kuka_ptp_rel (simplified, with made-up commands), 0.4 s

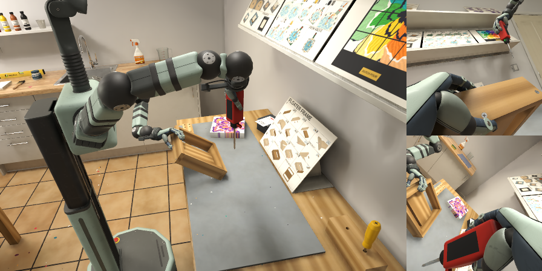R joints 154 43 19 63 17 -82 -93, 514 -352 474, 7 14 -99, 34 93 16, 26, tips -15 18 97, 20 51 103, 6 62 105, -11 60 102. L joints 59 36 50 124 -70 13 -115, 378 -33 176, 35 -83 -43, -67 10 -74, 50, tips 13 -6 105, 17 -70 105, 3 -67 105, -11 -67 102. Torso joints 833. Base. Camera 224 -1018 816, 24 82 -53, 95 -32 -7

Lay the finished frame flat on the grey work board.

R: PTP_REL {A1 -0.04, A2 0.08, A3 -0.04, A4 0.06, A5 -0.03, A6 0.07, A7 -0.06}
R: GRIP(11.1)
L: PTP_REL {A1 -20.25, A2 -3.25, A3 9.96, A4 -19.76, A5 -1.56, A6 -25.14, A7 -6.39}
L: GRIP(35.2)
L: SET_index({index_x -0.3, index_y -1.1, index_z 0.7})
L: SET_middle({middle_x -0.4, middle_y -0.1, middle_z 1.1})
L: SET_ring({ring_x 0.7, ring_y 0.7, ring_z 1.0})
